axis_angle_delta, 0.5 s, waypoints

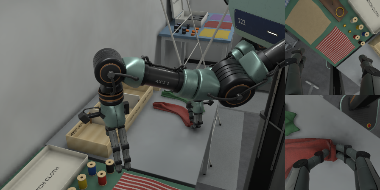R 143 -282 17, -1 -9 -100, 9 99 -9, 15, tips 0 -17 144, 12 16 145, -12 16 145. L 613 97 312, 0 0 -100, 0 -100 0, 126, tips 0 75 145, 12 -74 147, -12 -74 147. Base. Camera 733 662 800, -29 -82 -50, -94 34 -1

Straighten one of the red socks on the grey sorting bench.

right position: 0.1 -0.4 0.0; gripper: 0.7; thumb: 0.0 0.4 0.2; index: 0.0 -0.6 0.2; middle: 0.0 -0.6 0.2
left position: 0.0 0.0 0.0; rotation: -0.42 -0.90 -0.07 0.1
base: 0.0 0.0 0.0
